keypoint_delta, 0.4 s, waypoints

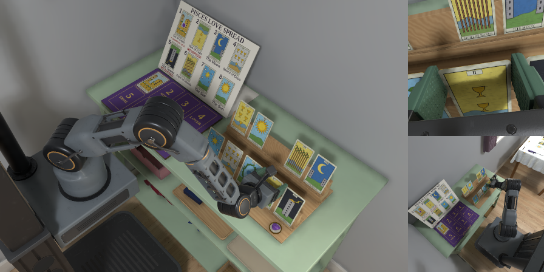R 212 1016 675, 67 36 64, 69 1 -73, 73. Base. Camera 1121, 0 76 64, 100 0 0

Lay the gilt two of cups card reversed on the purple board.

R501492502504499496498499502 B500500500
